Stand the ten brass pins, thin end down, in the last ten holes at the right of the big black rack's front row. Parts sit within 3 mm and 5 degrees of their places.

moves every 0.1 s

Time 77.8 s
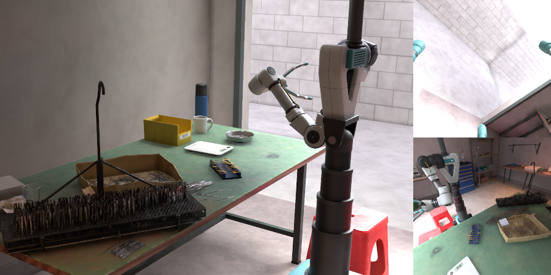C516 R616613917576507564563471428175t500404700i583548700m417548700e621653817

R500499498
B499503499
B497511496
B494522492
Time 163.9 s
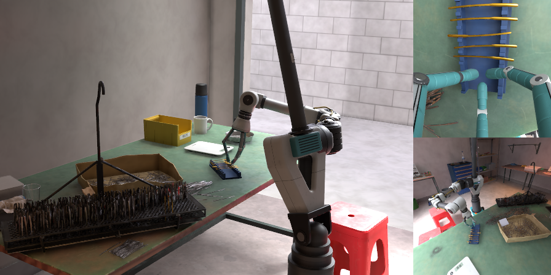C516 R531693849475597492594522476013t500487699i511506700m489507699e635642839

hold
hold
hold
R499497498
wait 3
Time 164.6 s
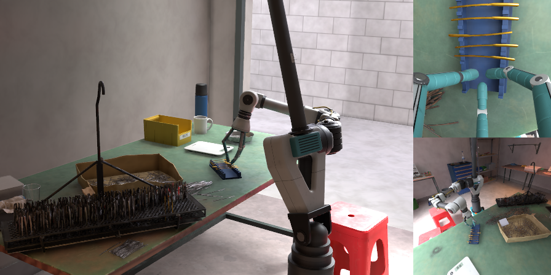C516 R531692849475597492594522476013t500487699i511506700m489507699e634642839

hold
R497501501501500497500
R493503503502500493500
R486507507504500487500
R481511509506499482500e447491507
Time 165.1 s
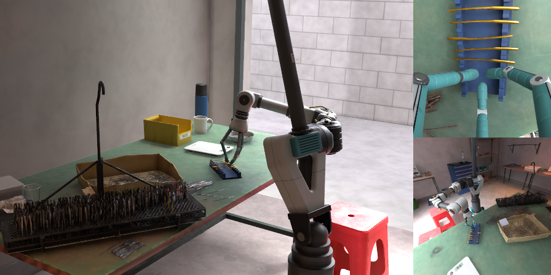C516 R529694850481598494596517476013t500487699i511506700m489507699e629642840

R481515509506499482500e447491505
R485516507505499485500
R492515504
R496513502502500496500
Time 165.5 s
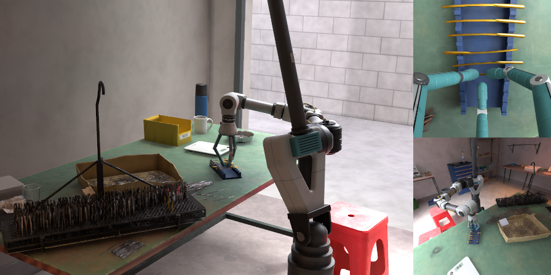C516 R525699853499600499597501478013t500487699i511506700m489507699e614639841

R499509500
R500505499
hold
hold
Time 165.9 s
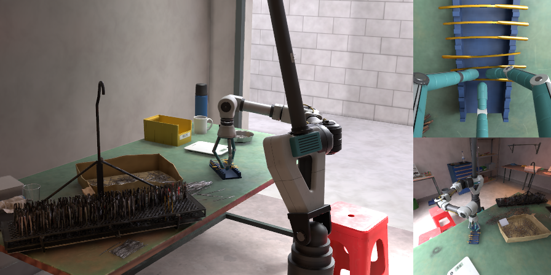C516 R525702854500600500597500478013t500487699i511506700m489507699e613640841

R500500499
hold
R500499499
hold
Rt500501500i497498499m502499500
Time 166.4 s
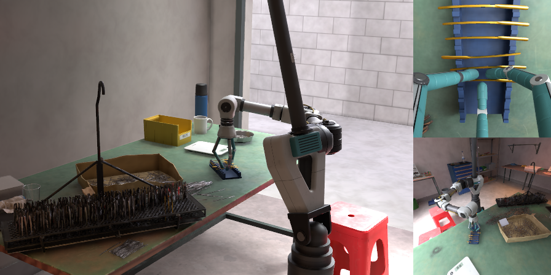C516 R525702854500600500597500478013t500487699i511506700m489507699e613640841

Rt500504500i495497499m504498500
Rm504498500
Rt500504500i496498500m504498500
Rt500504500i501500500m500500499
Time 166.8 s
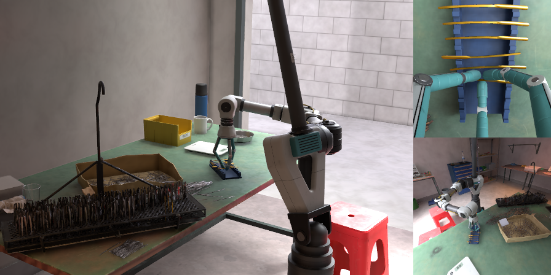C516 R525702854500600500597500478004t500491699i507504700m492505700e613640841

Rt500504500m500500499
Rt500504500
Rt500499500i497499500m503498500
hold
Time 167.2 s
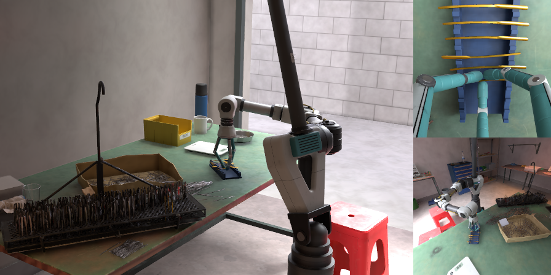C516 R525702854500600500597500478004t500493700i507504700m491506700e613640841

R501498498t500499499
R503498498t500501499i498499499
R507498498
R509498498t500501500
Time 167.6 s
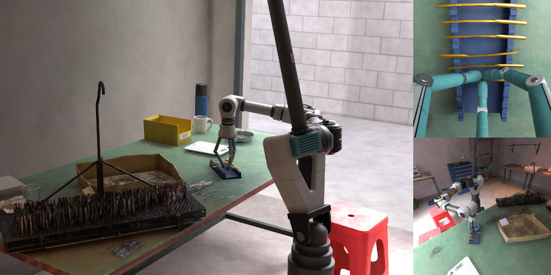C516 R526702853500600500597500478003t500492699i506503699m492505700e614640841

R509499498
R506499498i499500500m502499499
Rm501500500
Rt500499500i501500500m499500500
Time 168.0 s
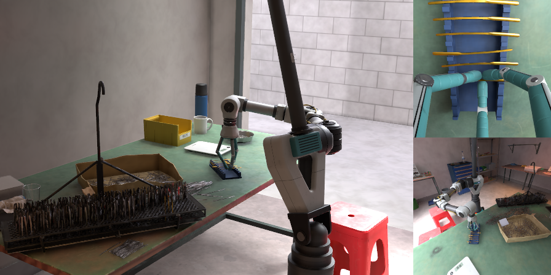C516 R528702853500600500597500478004t500492699i507503700m491506700e616640841

Rt500498500i501501500m499501500
Rt500497500i502501500m498501500
Rt500497500i502502500m497501500
Ri503502500m498501500
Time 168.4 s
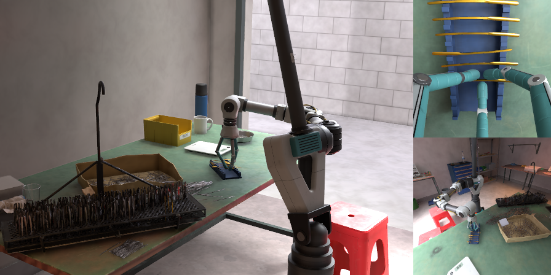C516 R528702853500600500597500478010t500489699i509504699m489507700e616640841

hold
Rt500499500i502501500m500500499
Ri501501500
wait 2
R501495499
R501492499
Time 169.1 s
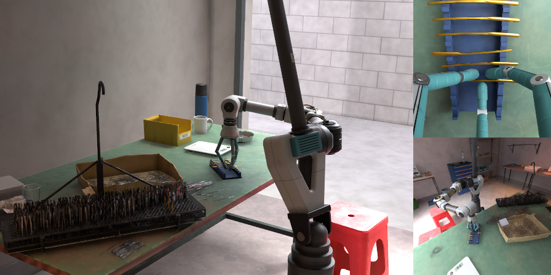C516 R528702853500600500597500478013t500488699i511506700m489507699e616640841

R502487499500499502500
R504484499500497505500
R509485500500494512500
R514489501500490518500
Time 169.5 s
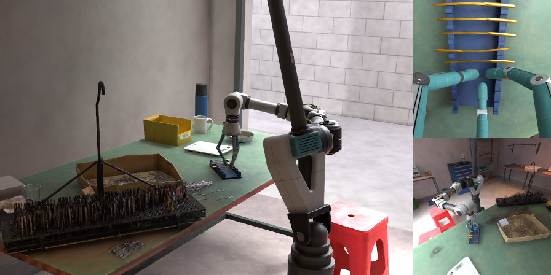C516 R529698853495600500598505480013t500488699i511506700m489507699e620639841

R518495502500487523500
R519498502500485526500
R520499502499484527500
R520500503499484528500
